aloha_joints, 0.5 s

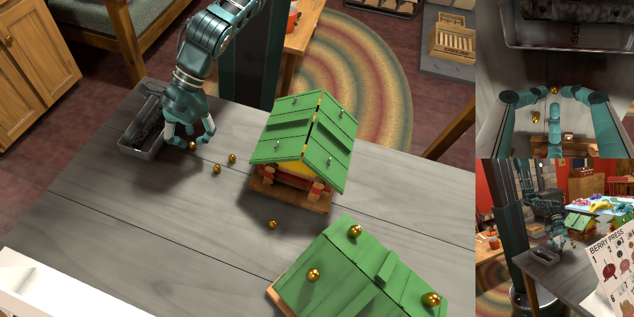R joints 30 -1 97 -17 -59 -154, 375 -202 45, 0 0 -100, -61 79 0, 25, tips 0 -22 152, 18 10 151, -17 10 151. Torso joints 790. Base. Camera 818 -150 590, -56 8 -82, 10 99 2
[0.524, -0.022, 1.686, -0.292, -1.025, -2.682, 0.17, 0.000, -0.022, 0.152, 0.018, 0.010, 0.151, -0.017, 0.010, 0.151, 0.790, 0.000, 0.000, 0.000]

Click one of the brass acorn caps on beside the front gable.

[0.526, -0.013, 1.584, -0.305, -0.940, -2.651, 0.07, 0.000, -0.018, 0.151, 0.014, 0.008, 0.151, -0.013, 0.008, 0.150, 0.790, 0.000, 0.000, 0.000]
